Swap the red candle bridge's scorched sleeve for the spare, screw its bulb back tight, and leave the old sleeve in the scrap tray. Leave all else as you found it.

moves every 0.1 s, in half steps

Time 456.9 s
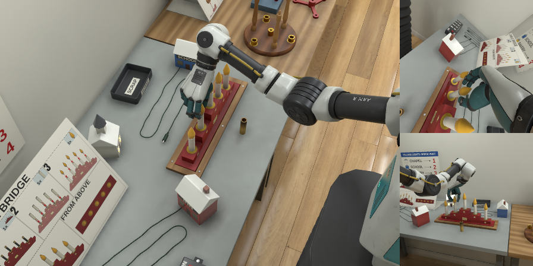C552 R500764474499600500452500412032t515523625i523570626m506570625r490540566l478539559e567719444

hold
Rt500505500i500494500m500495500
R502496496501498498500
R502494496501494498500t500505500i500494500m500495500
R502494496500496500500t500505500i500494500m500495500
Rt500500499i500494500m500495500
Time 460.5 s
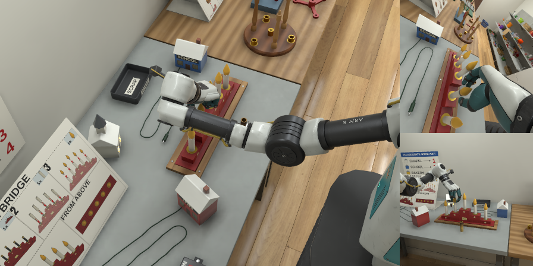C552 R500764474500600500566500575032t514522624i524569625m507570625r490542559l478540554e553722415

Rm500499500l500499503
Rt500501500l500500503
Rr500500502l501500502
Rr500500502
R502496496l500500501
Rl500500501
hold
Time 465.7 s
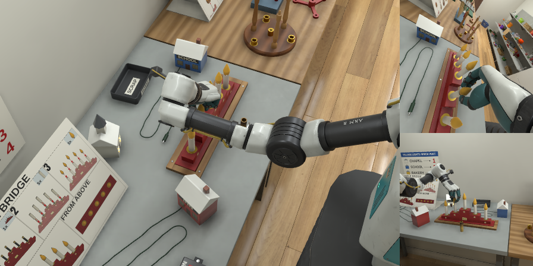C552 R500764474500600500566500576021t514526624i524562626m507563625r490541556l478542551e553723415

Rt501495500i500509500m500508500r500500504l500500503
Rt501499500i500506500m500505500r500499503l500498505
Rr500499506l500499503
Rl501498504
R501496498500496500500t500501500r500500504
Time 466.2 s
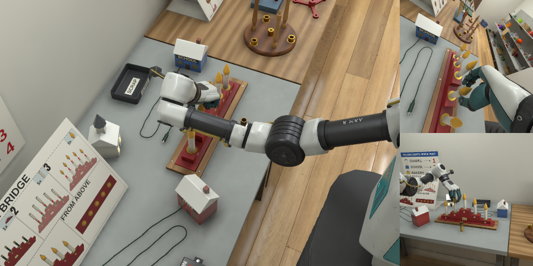C552 R500764474501600500566500575030t515524624i524569625m507569625r490540564l479539557e553722415

R502496496500466500500l501499503
R502498496500428500500r500500502l500500502
R504500495500396500500
R502498496502382501500
R502496496502376501500
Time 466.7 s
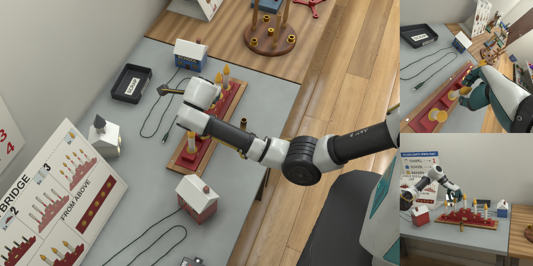C552 R500765474500600500503500600029t515524624i524569625m507569625r490540566l479539560e564735410

R501496498502372501500
R501496498500372500500
R499498497500372500500
R498498495499374502500
R500496496499372502500
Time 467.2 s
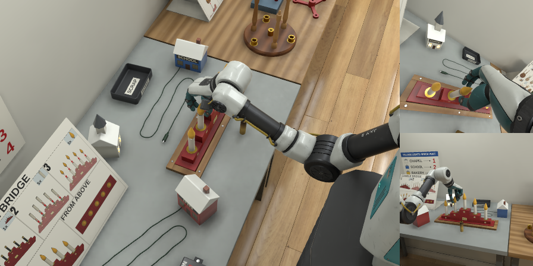C552 R500765474501600501415500553029t515525624i524569625m507569625r490540566l479539560e581744418

R500496494499372502500
R500494496498372499500
R502496496498372499500
R502496496497372501500
R502496496497376501500t500505500i500495500m500496500
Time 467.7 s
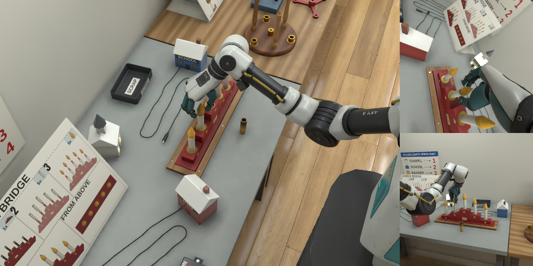C552 R500765473500600502412501452029t515525624i524569625m507569625r490540566l479539560e582735438

R502494496496388500500
R503494497496402498500t500505500i500495500m500495500
R504494495498434499500t500502500i500495500m500495500
R502492494500466500500t500499500i500495500m500495500
Ri500495500m500495500
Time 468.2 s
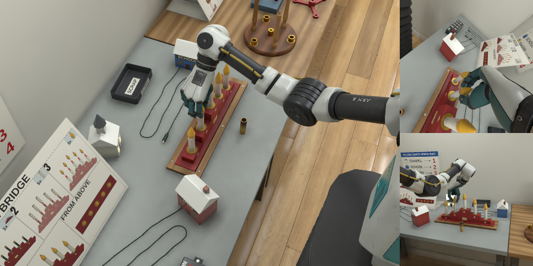C552 R500765473500600500452500412018t515528625i524561625m507562625r490540566l479539560e568720444

R502494496i500495500m500495500
R501496498500502500500i500495500m499500500
R501496498500506500500i500494500
R501496498500534500500t500506499i499498499m500497499
R503498499500568500500t501511498i498496498m500494499r500500498l500500498
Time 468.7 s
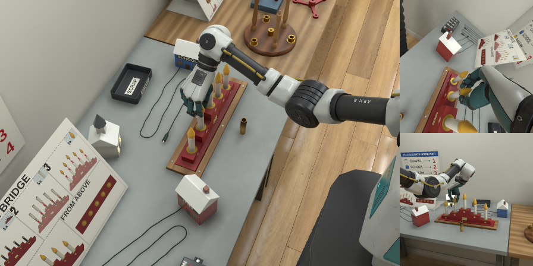C552 R500765473500600500442500419015t515528625i524557626m506559625r490540566l479539560e569722444

R503498499500594500500t501509498i498497498m500496499r500500497l501500497
R501496498500612500500t501509498i499496498m500496498r500500497
R501498498500622500500t501509498i499494498m500495498r500500497l501501497
R500496496500628500500t501510497m500494497r500500497
R501496498502628501500t501511497i498493497m500493497r500500497l500500498
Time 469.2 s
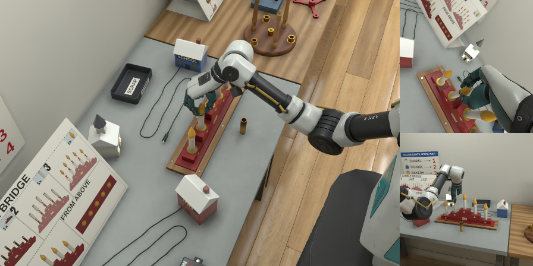C552 R500765474501600499400501500014t515529624i524557626m506559625r490540561l479540555e585739435

R501496498502628501500t502512497i498492497r500500497l500500498
R501496498502628501500l500500498
R501496498502630501500i499493498r500501497l500501498
R501496498501628498500m499493497l500501498
R501496498501628498500
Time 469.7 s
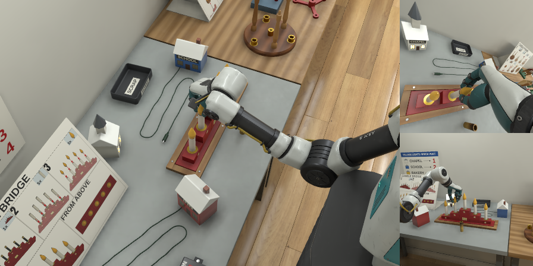C552 R500765474499600499450501587014t515529624i524557626m506559625r491540557l479541552e577743413

R502496496502628496500r499501499l500501499
R502496496502628496500
R502496496501626498500
R502496496501622498500i498493497r500502499
R502496494501610498500t501509498i499495498m500495498r500501499
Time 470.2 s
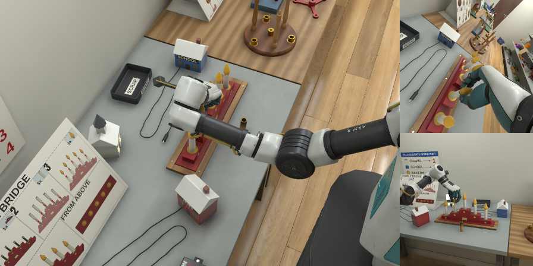C552 R500765474499600500548501587013t515529624i524557625m506559625r490542556l478542551e559730412

R502494494501568498500t501503500i500499500m500499500r500499500
R500494496499528497500t500499500i500501500m500501500
R500496496499506497500t500497500i500503500m500503500
R502496496t501495500i500506500m500506500r500500501
Rt501493499i500512499m500509499r500500503l500500503
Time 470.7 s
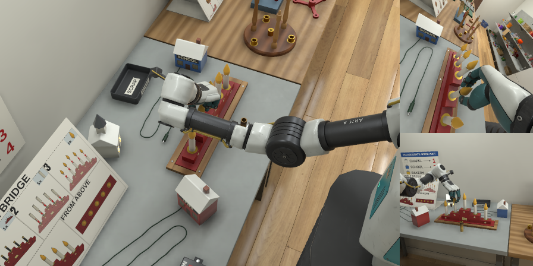C552 R500765474500600500566500575023t515525625i525562626m506564626r490541557l478542551e553722415

Rt500498500i499509500r500499503l500499503
Ri499505500m500503500r500499506l501498506
hold
Rt500501500i500499500l500500503
R502496496500476500500r500500502l500500502
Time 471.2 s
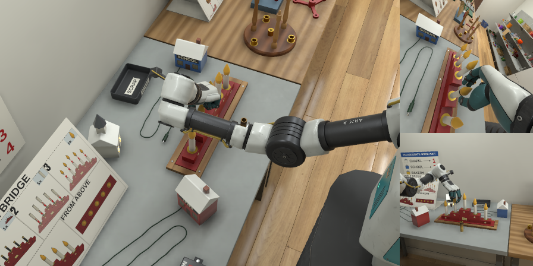C552 R500765474501600500565500576030t515524624i524569626m506569625r490540564l478540558e553722415

R499496497500436500500r500500502
R500498496500402500500
R502496496500384500500l500499501
R502496496502376501500
R501496498502374501500r500500501
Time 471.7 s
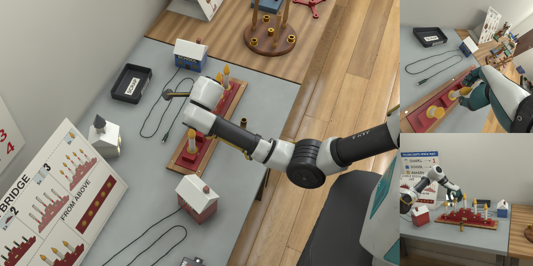C552 R500765474501600500487500599029t515524624i524569626m506569625r490540565l478539560e567738409

R501496498502372501500
R499496497500372500500
R500496496499372502500
R500496496499372502500
R500498494499370502500
